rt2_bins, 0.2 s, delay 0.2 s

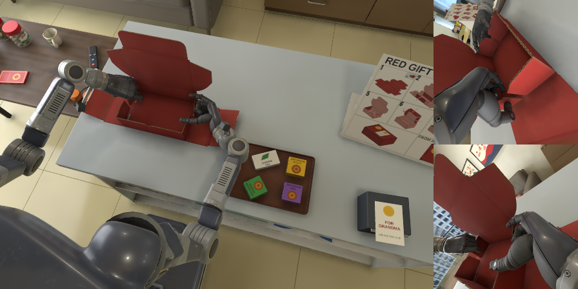R 558 -114 79, 2 99 -12, 100 -2 0, 58, tips 18 -3 124, 16 98 125, 6 43 74, -10 41 64, -21 39 59. L 574 111 38, 34 0 -94, -2 100 0, 13, tips 17 -26 106, 18 -63 106, 6 -44 64, -10 -42 58, -22 -41 52. Base. Camera 99 -379 952, 37 14 -92, 26 -96 -4

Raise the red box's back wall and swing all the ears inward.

0 128 128 128 128 128 128 96 127 129 128 128 128 129 128 128 128 128 128 128 128 128 128 125 129 137 128 128 128 171 129 123 126 128 128 128 128 128 129 127 128 129 127 128 128 128 128 128
